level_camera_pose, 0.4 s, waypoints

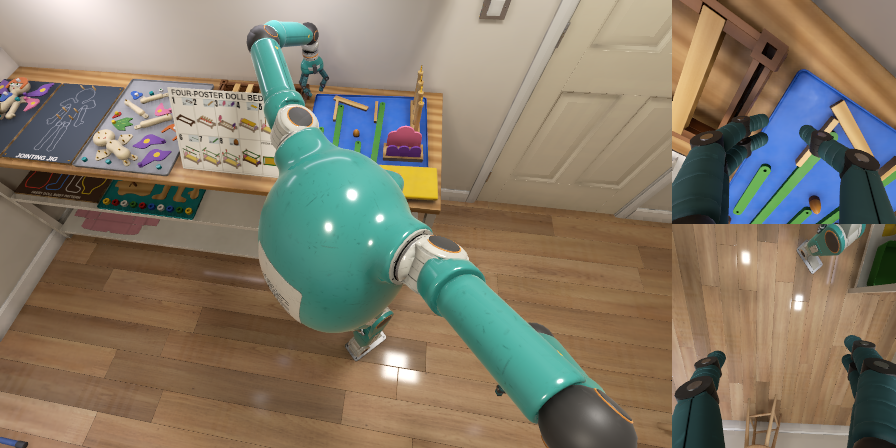R 354 959 148, 0 100 1, 2 -1 100, 126, tips 0 -75 146, 12 74 147, -12 74 147. L -138 932 1194, 0 100 -1, 93 1 37, 33, tips 0 26 145, 12 -25 146, -12 -25 146. Base. Camera 1024, -5 86 51, 100 5 0
R589740287500600501502499600126t500500500i500500500m500500500 L466733549500600499593501537033t500500500i500500500m500500500 B500500500

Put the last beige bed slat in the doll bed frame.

R588740287500600501502499600126 L492738549500600498566501575033
